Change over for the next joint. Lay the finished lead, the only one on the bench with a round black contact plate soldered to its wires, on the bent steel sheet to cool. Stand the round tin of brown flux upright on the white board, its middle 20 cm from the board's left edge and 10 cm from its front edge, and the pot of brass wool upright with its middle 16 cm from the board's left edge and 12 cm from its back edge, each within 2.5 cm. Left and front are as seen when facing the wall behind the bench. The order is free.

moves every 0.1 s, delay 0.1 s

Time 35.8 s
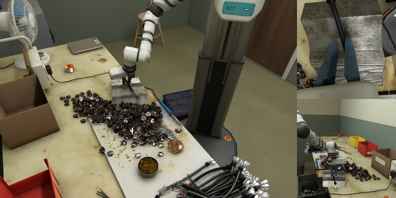C541 R474675489487594531592500539019e511589523

hold
hold
hold
R497492500500500501500
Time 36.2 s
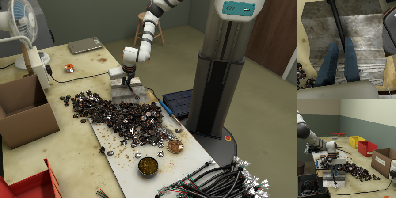C541 R473675489487594531592500539019e511589522

R493484501500501502500
R495478500501501502500
R499474497503501501527
R504471495507502500500
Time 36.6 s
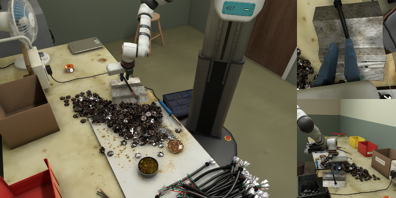C541 R471668489485593532592502538019e504580523

R507470494510504499540
R505468494512504499540e490491486
R502468494512504500540e497503491
R502474496509503500537e500506494
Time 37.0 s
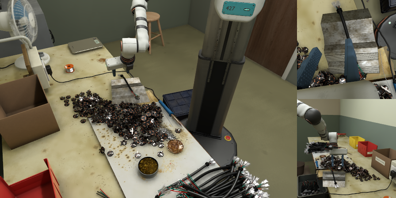C541 R473653486487587548594496533075e496570516

R502482498506502499500e500504496
R501490499e499503497
Re499502499
R501499500501500500500e500502500
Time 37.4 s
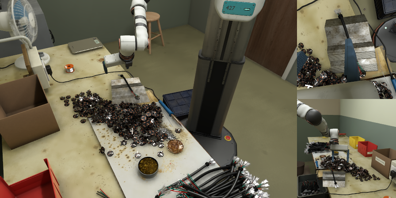C541 R473649485489584552595494531096e495570515

Re500501500
hold
hold
hold
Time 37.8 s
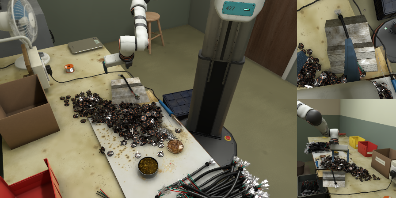C541 R473649485489584553595493531096e495570515

hold
hold
hold
hold
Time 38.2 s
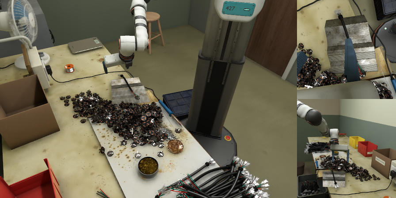C541 R473649485489584553595493531096e495571515

hold
